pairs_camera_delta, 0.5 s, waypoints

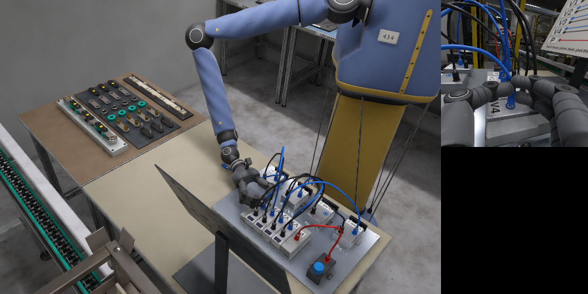R 156 197 1304, 45 62 -65, -89 23 -39, 0, tips 0 -13 160, 15 4 159, -15 11 162. Base. Camera 1087, 2 -76 -65

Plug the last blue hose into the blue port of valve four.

position x=-2 y=+13 z=+16 rotation rx=+0.7 ry=+0.3 rz=-0.2 thumb thumb_x=+0 thumb_y=+22 thumb_z=-16 index index_x=+0 index_y=-15 index_z=-10 middle middle_x=+0 middle_y=-20 middle_z=-12 | base forward=+0 left=+0 turn_left=+0.0
